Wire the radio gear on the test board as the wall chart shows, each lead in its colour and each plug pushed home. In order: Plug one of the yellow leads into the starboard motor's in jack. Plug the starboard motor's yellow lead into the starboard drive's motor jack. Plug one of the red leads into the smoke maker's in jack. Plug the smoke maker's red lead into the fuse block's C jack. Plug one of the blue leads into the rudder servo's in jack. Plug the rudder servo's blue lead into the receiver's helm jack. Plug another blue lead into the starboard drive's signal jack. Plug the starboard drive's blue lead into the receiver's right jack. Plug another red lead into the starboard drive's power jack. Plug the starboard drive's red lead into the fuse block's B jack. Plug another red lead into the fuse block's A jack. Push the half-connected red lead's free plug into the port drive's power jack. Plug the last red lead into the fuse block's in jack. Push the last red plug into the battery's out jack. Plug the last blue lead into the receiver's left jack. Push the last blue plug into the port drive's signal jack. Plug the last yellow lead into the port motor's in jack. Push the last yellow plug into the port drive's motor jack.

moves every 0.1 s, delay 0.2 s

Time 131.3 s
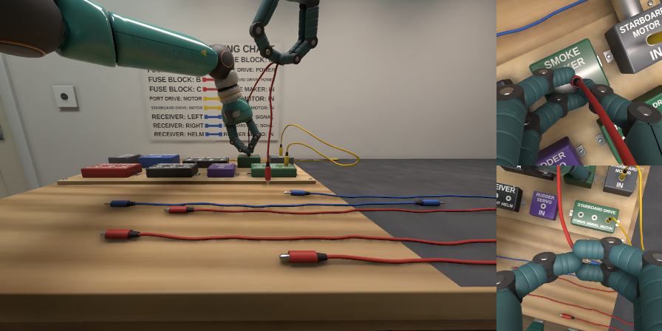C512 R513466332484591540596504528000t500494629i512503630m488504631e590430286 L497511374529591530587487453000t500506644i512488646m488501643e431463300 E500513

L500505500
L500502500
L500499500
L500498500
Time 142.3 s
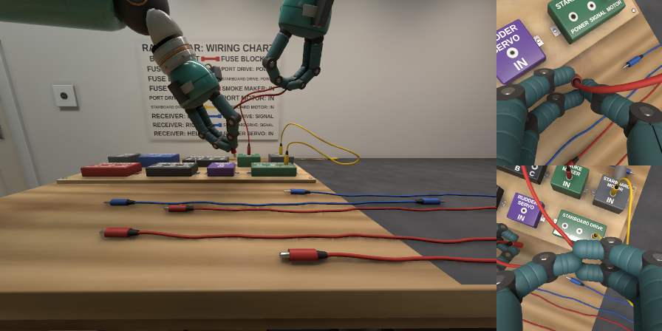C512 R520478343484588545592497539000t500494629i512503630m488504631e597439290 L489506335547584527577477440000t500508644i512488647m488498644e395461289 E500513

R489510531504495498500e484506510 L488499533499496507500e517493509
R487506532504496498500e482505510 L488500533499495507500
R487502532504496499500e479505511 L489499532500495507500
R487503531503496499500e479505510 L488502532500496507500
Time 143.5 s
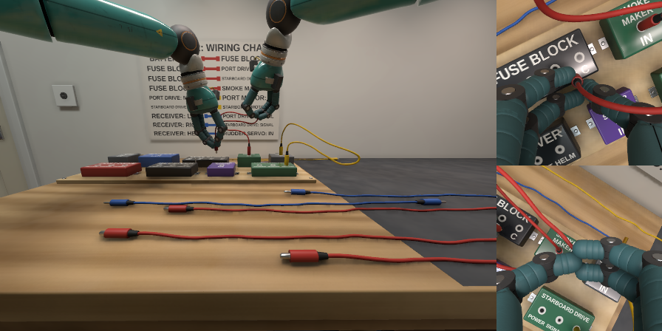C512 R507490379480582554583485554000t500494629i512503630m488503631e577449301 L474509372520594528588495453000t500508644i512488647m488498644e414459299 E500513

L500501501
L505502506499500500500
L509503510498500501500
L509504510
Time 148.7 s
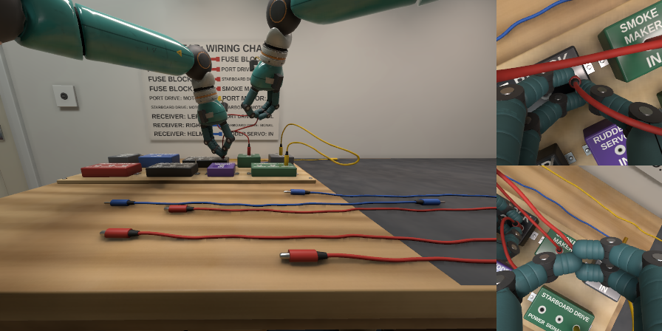C512 R506487375480582554583485553000t500494629i512503630m488503631e575446297 L477513374519594527588496453000t500505643i512487647m488501643e421460299 E500513

hold
hold
hold
hold
L500507500
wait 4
L500504499
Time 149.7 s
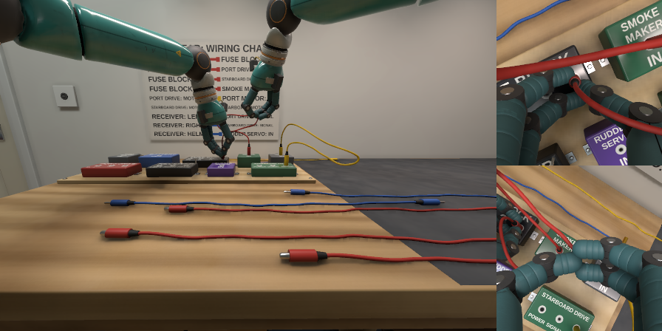C512 R506487375480582554583485553000t500494629i512503630m488503631e575446298 L477513374519594527588496453000t500505643i512487646m488501643e421460299 E500513

L500502499
L500499500
L500497499
hold
hold
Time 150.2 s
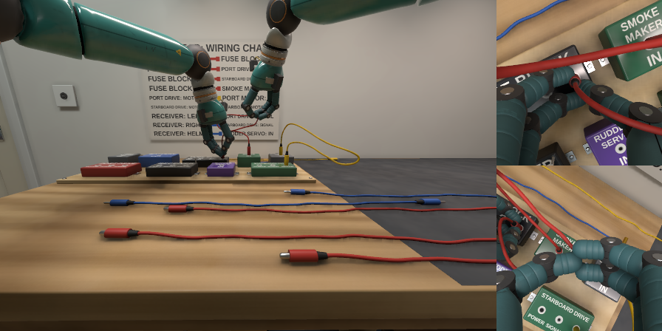C512 R507490379480582554583485554000t500494629i512503630m488503631e577449302 L478516377519595526588496453000t500505643i512487647m488501643e423463302 E500513

hold
Lt500483490i500520491m500508495
Lt500495497i500510496m500497500
Lt500509501i500498499m500485503
L501499500t500514503i500494500m500482504
Lt500515502i500493499m500484503
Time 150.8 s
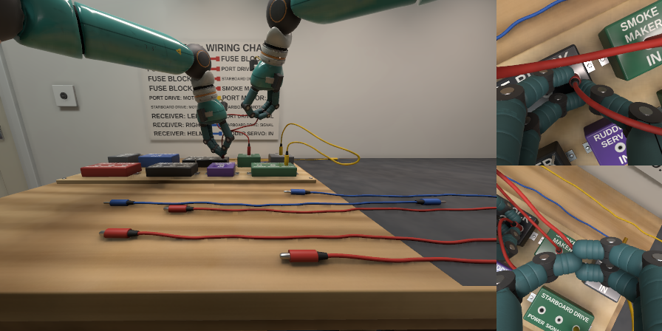C512 R507490379480582554583485554000t500494629i512503630m488503631e577449301 L478516377519595526588495453000t500506643i512487647m488500643e423463302 E500513

Lt500510502i500494500
L499501500t500503500i500498500
hold
R500501500501498499500 Lt500499500
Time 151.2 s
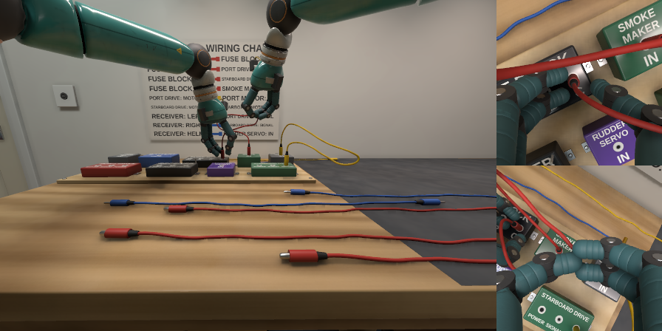C512 R506487375480582554583485553000t500494629i512503630m488503631e575446297 L477512373519595526588495453019t500519645i512482646m488483646e421459299 E500513

R500501502502496497500 L500501500
R501500504504493494500 L500501499
R501500505506489491500 L499500498
R502501506507488489500 L497497496
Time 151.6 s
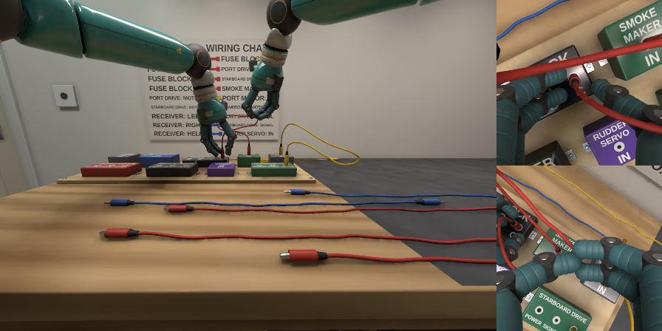C512 R506487376480581555581482556000t500494629i512503630m488503631e575446297 L477512373519595526588495453022t500520645i512480646m488481646e421459298 E500513

R502501507507487489500 L496494492
R502501506507487489500 L494489488
R502501506507487489500 L491485484
R502501506508487489500e501495499 L490482482
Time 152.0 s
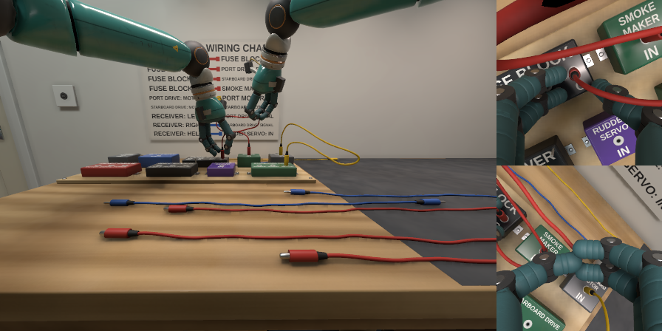C512 R507487378482579559569467565000t500494629i512503630m488503631e575446297 L476512372519595526588495453022t500520645i512481646m488481646e419459298 E500513

R502501506508487489500e501495499 L491480484
R502500507507487489500e501501500 L493479487
R503500507507487489500e502501500 L496480491
R502502507507488489500 L498486495
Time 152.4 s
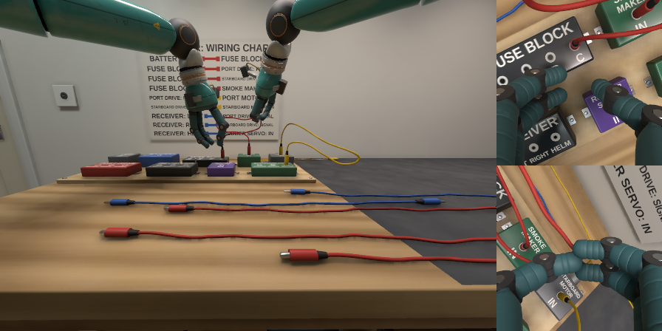C512 R509490385483574565544447572000t500494629i512503630m488503631e577448301 L473507368519595526588495453022t500520645i512481646m488481646e412458298 E500513

R501502507507488489500 L498491497
R500500506507487489500 L499493499
R501502506507487489500
R501502507507487489500
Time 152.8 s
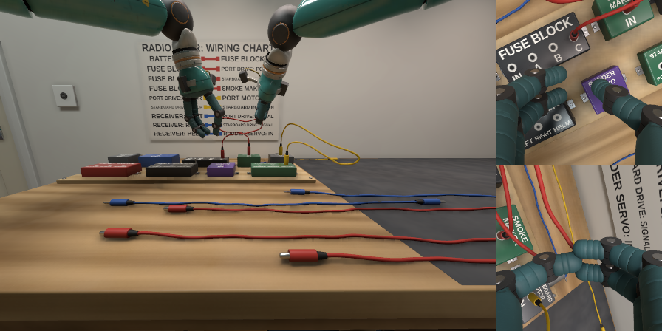C512 R510491388482570569520434572000t500494629i512503630m488503631e577448301 L472500365519595526588495453022t500520645i512481646m488481646e410454297 E500513

R500502507507487489500
R500502507507487489500
R500502507508487489500
R500502506508487489500
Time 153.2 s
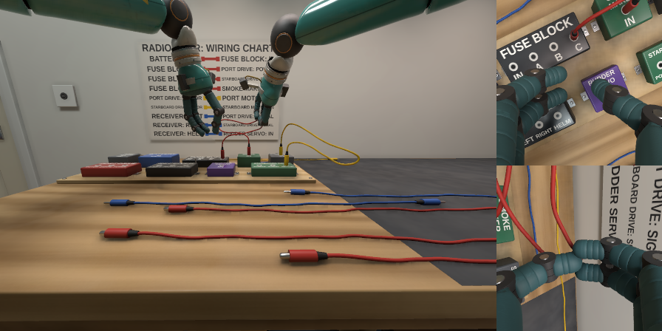C512 R509488387480566573494425566000t500494629i512503630m488503631e577446297 L471496361519595526588495453022t500520645i512481646m488481646e408451293 E500513

R500502506507487489500
R500501507507487489500e501498499
R501501507507487489500e501497499
R501501506506489491500t500501498i500500499m500499499
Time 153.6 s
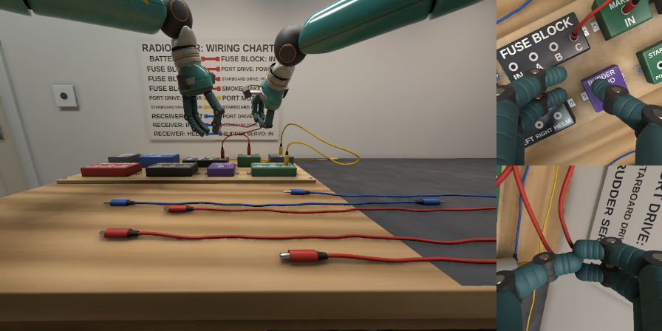C512 R509489390476561576469421553000t500494629i512503630m488503631e577447297 L471496361519595526588495453022t500520645i512481646m488481646e408451293 E500513

R500502504504492494500t500490501i500512501m500511501
R500500503503496496500t500477502i500520502m500520502
Rt500475502i500524502m500525502
Rt500481501i500519501
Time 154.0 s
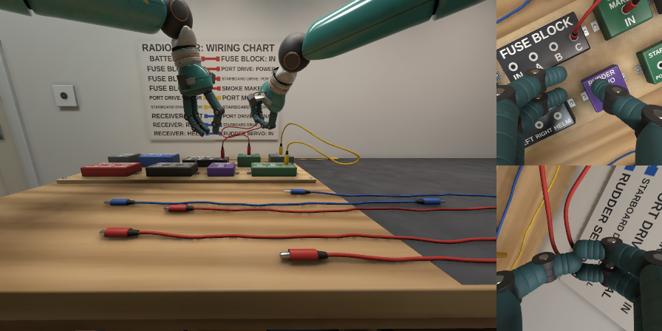C512 R510492397472558577452422541000t500493629i512503630m488503630e579449301 L472499365519595526588495453022t500520645i512481646m488481646e410454297 E500513

Ri500514500m500514500
R501500498
R502499495i500504500
R504497491
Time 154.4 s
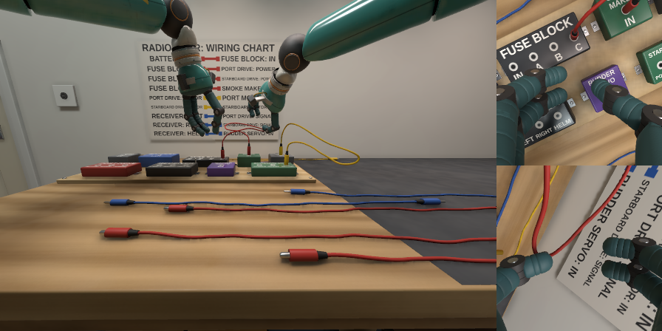C512 R510492397472557577449423538042t500468631i512528632m488527632e579449301 L472499365519595526588495453022t500520645i512481646m488481646e410454297 E500513

R506495489
R506493488
R506491489
R504487492
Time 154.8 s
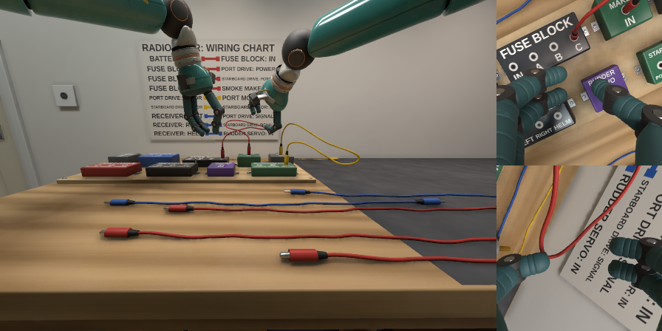C512 R511491395472557577449423538050t500466631i512533632m488533632e583448300 L472499365519595526588495453022t500520645i512481646m488481646e410454297 E500513

R502482496
R501485498
R500493499
hold
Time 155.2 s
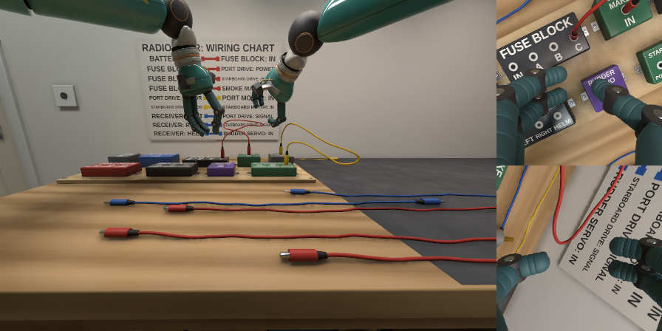C512 R513486390472557577449423538050t500466631i512533632m488533632e586445298 L472499365519595526588495453022t500520645i512481646m488481646e410454297 E500513

hold
hold
R518500487495503500500t500509498i500492498m500492498e514491492 L509482494501500498500t500502500i500498500m500498500e500501500
R536500474490507500500t500512498i500488498m500488498e527486483 L519466488502501497500e504483498
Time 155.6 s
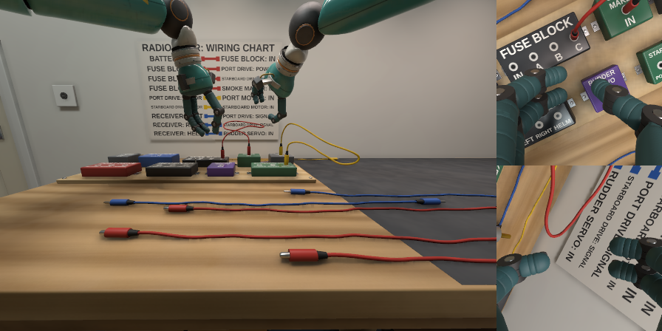C512 R514483390472557577449423538050t500466631i512533632m488533632e587444297 L472499365519595526588495453022t500520645i512481646m488481646e410454297 E500513

R543500468488509501500i500489499e531487480 L528467482502502496500
R542501468488509501500t500511500i500488500m500488500 L534477479502502496500
R541502469488509500500t500500499i500500499m500499500 L538491477501502496500
R541502470487509500500t500501499i500499499m500499499 L542498475501502496500
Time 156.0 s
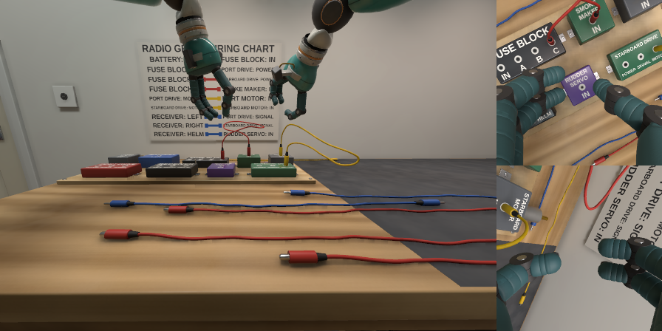C512 R524480377478565572454428551031t500476629i512523631m488524631e594437287 L478486357524593528587493451026t500522646i512479647m488479647e409446293 E500513

R542501470487508500500t500499500i500495500m500495500 L544500473502501496500
R542500469488508500500t500502501i500496501m500495500 L545500472502501496500
R541500469488509500500t500504500i500496500m500495500e522495476 L544500473502502495500
R541501469488509500500t500505500i500497500e520494475 L544501473502502495500
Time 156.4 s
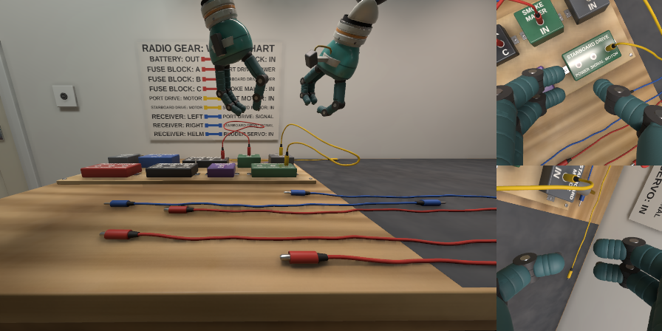C512 R545482361487579560463440571022t500479629i512518630m488518631e607435278 L499483344530590530585488449026t500522646i512479647m488479647e415445294 E500513

R541501470488509500500i500498500 L543501474502502496500
R542501469487509500500t500500499i500498499m500498499 L544500473501502496500
R542501470487509500500t500501500i500499500m500499500 L544501473501502496500
R541501470488509500500t500501500i500499500m500499500 L544503474502502495500e528496502
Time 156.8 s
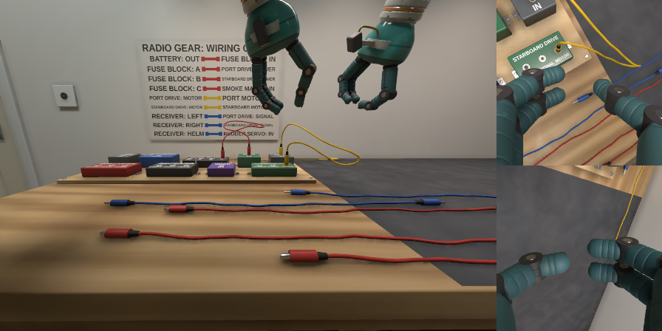C512 R563482347493588547474453584014t500483629i512515631m488515630e616433267 L519483333537587532583485446026t500522646i512479647m488479647e425444297 E500513

R539503471488508500500i500500501m500500501 L542508475502501495500e529500502
R537508473488509500500 L539513475502501496500e529505502
R532520477488509500500 L533518480501502497500e525509502
R526528482488509500500 L526515485501502497500
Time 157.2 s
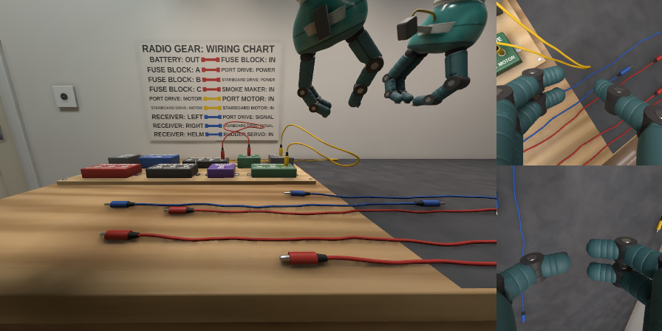C512 R581484333498595531485469594013t500484629i512514631m488514631e624435256 L538486322543584533581481444026t500522646i512479647m488479647e438443298 E500513

R520539486488509500500 L513511492
R516546489488508500500 L503503498501500499500
R514549490488508500500 L500500500
R513546491489508501500
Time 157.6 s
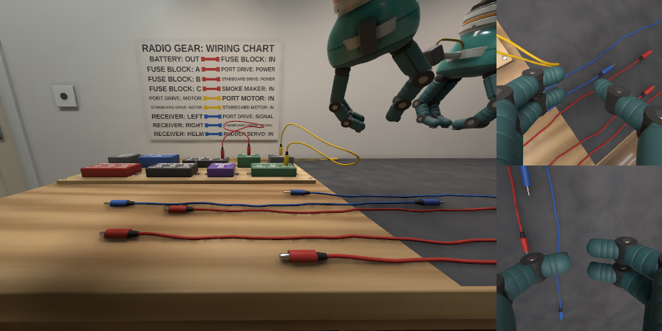C512 R592498325500599513499487599013t500484629i512514631m488514631e627438252 L547491316546582533579479442026t500522646i512479647m488479647e446446299 E500513

R508528494493505500500
R503509498498502500500
hold
hold
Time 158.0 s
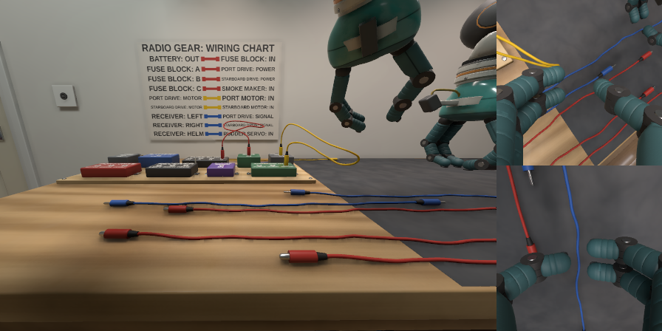C512 R596513322500600500508500600013t500484629i512514631m488514631e627442256 L548491316546582534579479442026t500522646i512479647m488479647e446446299 E500513

R500511500e499500502
R499521500e499500502
R498523500
R499520499
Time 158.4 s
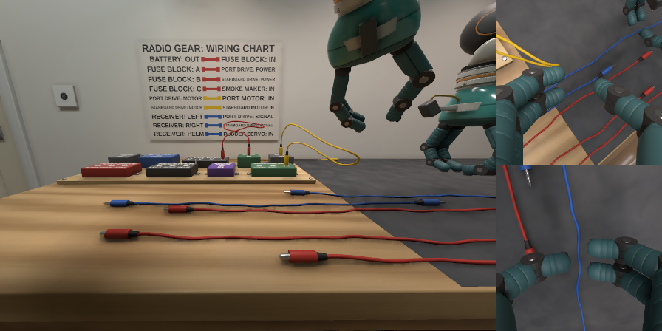C512 R596517322500600500508500600013t500484629i512514631m488514631e627442256 L548491316546582534579479442026t500522646i512479647m488479647e446446299 E500513

R500517499
R500512500 L500500500
R500509500
R500506500
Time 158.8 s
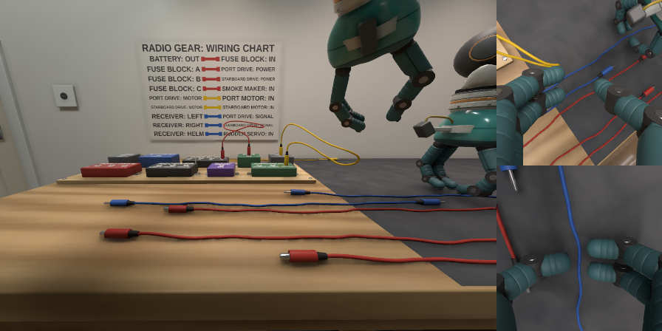C512 R596525322500600500508500600013t500484629i512514631m488514631e626444258 L547491316546582534579479442026t500522646i512479647m488479647e446446299 E500513

R500503500
hold
Rm500501500
Ri500501500
Rt500504500i500496500m500496500
Rt500505500i500495500m500495500
hold
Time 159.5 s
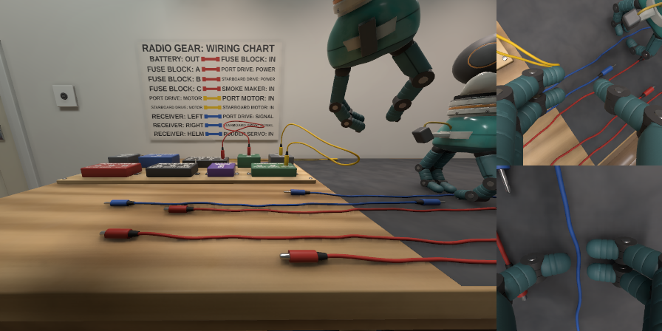C512 R596526322500600500508500600013t500484629i512514630m488514630e626445258 L547491316546582534579479442026t500522646i512479647m488479647e446446299 E500513

R500502499t500504500i500495500m500495500
Rt500503500i500496500m500495500
Rt500503500i500496500
Rt500503500i500496500m500496500
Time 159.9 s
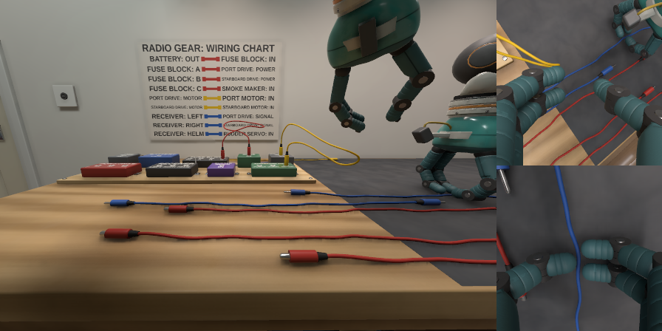C512 R596526322500600500508500600003t500489629i512509630m488509630e626445258 L547491316546582534579479442026t500522646i512479647m488479647e446446299 E500513

Rt500504501i500496501m500495501
Ri500496501
Rt500504500i500495500m500495500
Rt500501499i500499499m500498499
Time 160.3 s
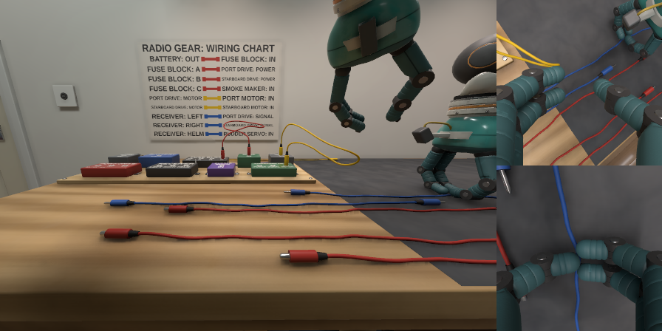C512 R596526322500600500508500600000t500492629i512505630m488505631e626445258 L547491316546582534579479442026t500522646i512479647m488479647e446446299 E500513

Rt500504497i500497497m500496497
Rt500506496i500495497m500495497
Rm500495497
R500502500
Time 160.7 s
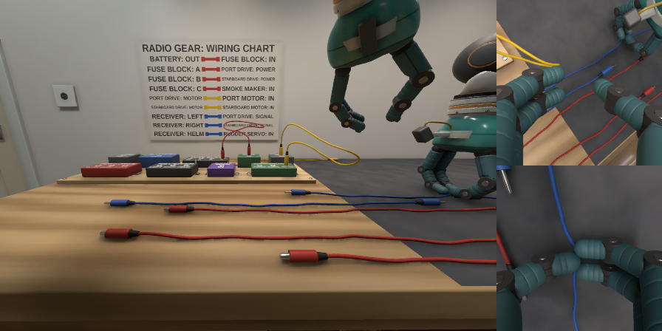C512 R596526322500600500508499600000t500492630i512504631m488504632e626445258 L547491316546582534579479442026t500522646i512479647m488479647e446446299 E500513

R500498500
R500493500
R500487500
R500481500501500500500
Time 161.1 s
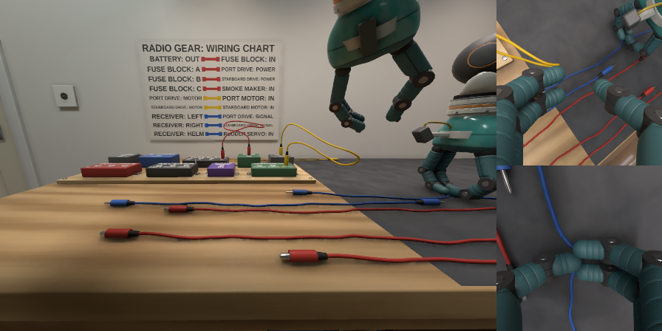C512 R596526322500600500508500600000t500493630i512503631m488504631e626445258 L547491316546582534579479442026t500522646i512479647m488479647e446446299 E500513

R499472501504500502500
R499464501507500503500
R499457501508500503500
R499454500508500503500
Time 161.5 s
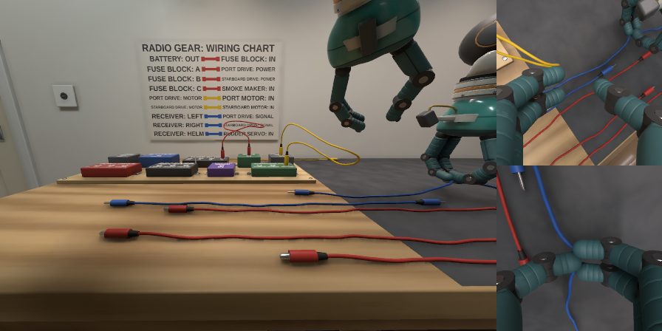C512 R596518322499600503508497600000t500493630i512503631m488504631e627443255 L547491316546582534579479442026t500522646i512479647m488479647e446446299 E500513

R498453501509500503500
R498453502509500503500
R499453502508500504500
R499453501508500504500
